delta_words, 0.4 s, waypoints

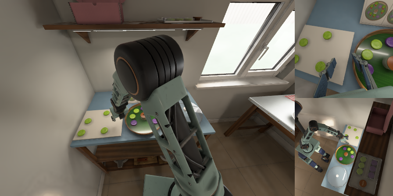R -209 589 453, -25 90 36, 83 1 55, 63. Camera 673, 0 66 75, 100 0 0

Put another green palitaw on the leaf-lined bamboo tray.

R left 104 down 14 near 70 tipnear 1 ccw 17
